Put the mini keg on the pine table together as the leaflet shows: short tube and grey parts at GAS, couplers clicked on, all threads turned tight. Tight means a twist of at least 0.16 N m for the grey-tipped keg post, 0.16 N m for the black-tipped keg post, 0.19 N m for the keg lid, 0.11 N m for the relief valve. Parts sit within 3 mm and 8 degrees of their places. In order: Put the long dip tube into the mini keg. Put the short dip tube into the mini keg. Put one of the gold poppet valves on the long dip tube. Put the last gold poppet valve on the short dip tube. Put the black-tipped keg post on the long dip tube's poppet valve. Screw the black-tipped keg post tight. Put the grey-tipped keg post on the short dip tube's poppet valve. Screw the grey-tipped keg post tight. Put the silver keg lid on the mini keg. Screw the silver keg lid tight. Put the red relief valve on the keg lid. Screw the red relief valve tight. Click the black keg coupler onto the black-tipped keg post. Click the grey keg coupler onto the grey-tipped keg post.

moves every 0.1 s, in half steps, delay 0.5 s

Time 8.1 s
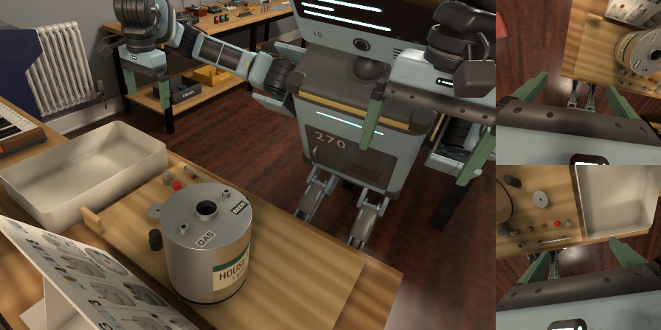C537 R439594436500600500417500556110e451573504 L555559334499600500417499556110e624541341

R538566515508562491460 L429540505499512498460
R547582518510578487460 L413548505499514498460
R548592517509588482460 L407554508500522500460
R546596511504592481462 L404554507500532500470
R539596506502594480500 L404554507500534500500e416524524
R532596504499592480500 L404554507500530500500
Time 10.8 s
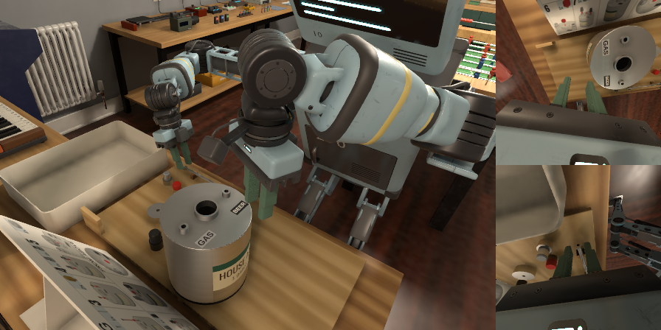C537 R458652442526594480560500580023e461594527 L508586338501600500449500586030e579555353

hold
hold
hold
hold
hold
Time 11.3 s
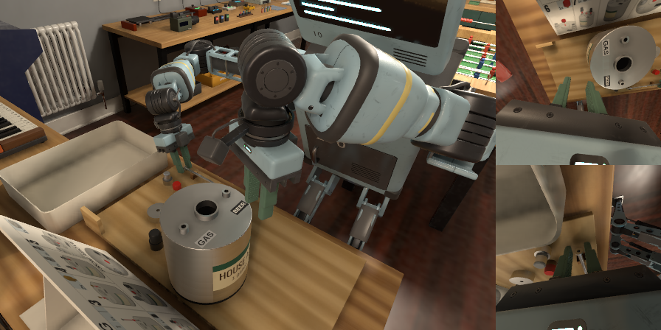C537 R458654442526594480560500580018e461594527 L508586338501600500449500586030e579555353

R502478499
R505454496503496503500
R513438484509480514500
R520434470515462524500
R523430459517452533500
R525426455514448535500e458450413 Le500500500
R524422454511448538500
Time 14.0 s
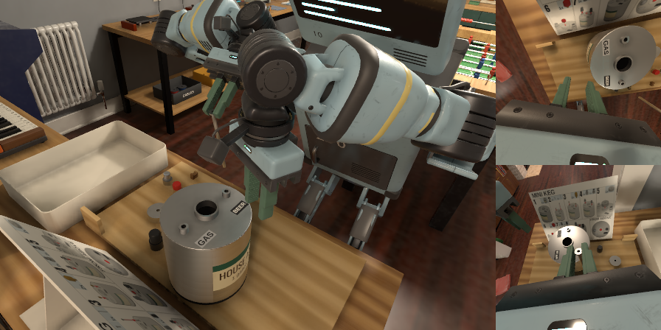C537 R486570381468554422408500539014e450563474 L508586338501600500449500586030e579555353

hold
hold
hold
R500500500
hold
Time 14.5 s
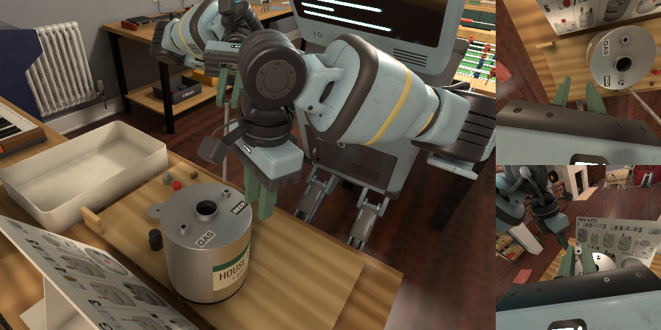C537 R493560368492533406400500508014e448568473 L508586338501600500449500586030e579555353

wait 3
R503506497
R503512495
R502516493
R502516496
R500512497
R500510500
R498508501
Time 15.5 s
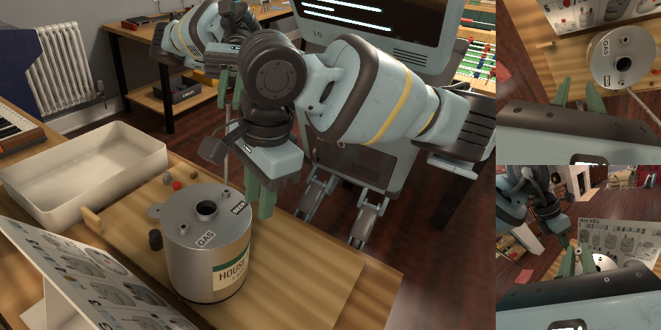C537 R493561368492533406400500508014e448569472 L508586338501600500449500586030e579555353

R498506501
R500504500
hold
hold
hold
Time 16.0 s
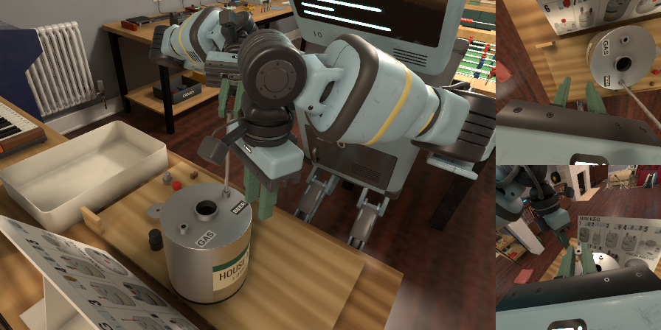C537 R493564367492533406400500508014e448570472 L508586338501600500449500586030e579555353

R500510500
R500522500e496506508
R500530500
R500534500
R500548500
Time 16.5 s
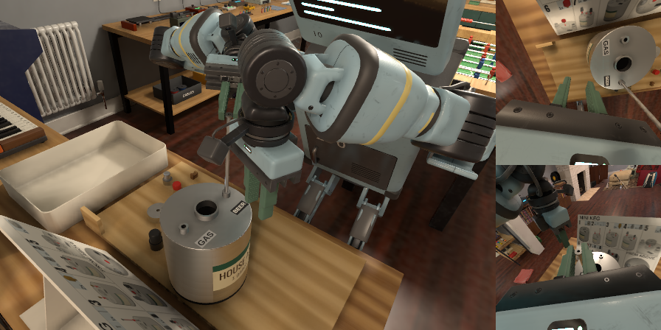C537 R493565367492533406400500508014e448571472 L508586338501600500449500586030e579555353

R499562498
R499570498
R499574498
R500574500e495536507 Le500502500
R500576500e497536505
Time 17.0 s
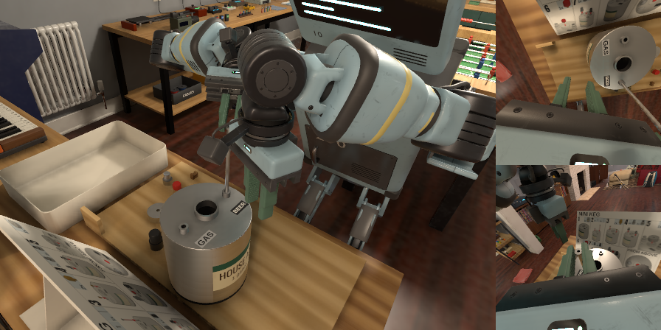C537 R493574367492533406400500508014e447574473 L508586338501600500449500586030e579555353

R502572499e497536503
R502566499
R502550499499498498500
R502536499
R503516500
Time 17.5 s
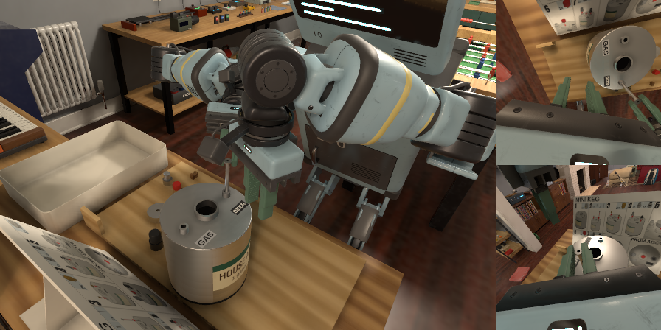C537 R493594367492533406400500508014e445585474 L508586338501600500449500586030e579555353

R504504499500500500512
hold
R503500497
hold
hold
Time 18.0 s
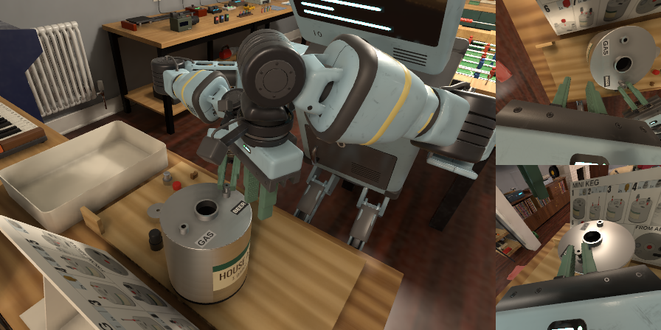C537 R493605367492532406400500508014e445592475 L507586338501600500449500586030e579555353

hold
hold
hold
hold
hold
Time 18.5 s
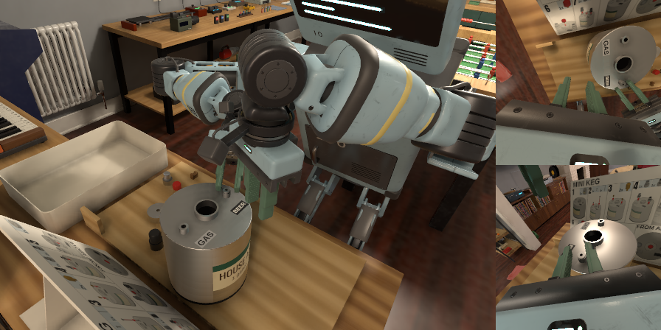C537 R493606367492533406400500508026e445592475 L508586338501600500449500586030e579555353

hold
hold
hold
hold
hold
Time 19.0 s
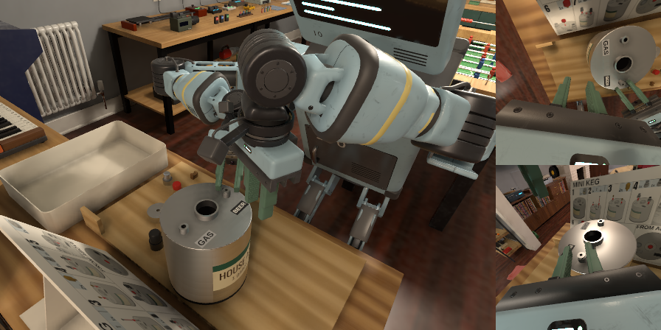C537 R493606367492532406400500508026e445592475 L508586338501600500449500586030e579555353

hold
hold
hold
hold
hold
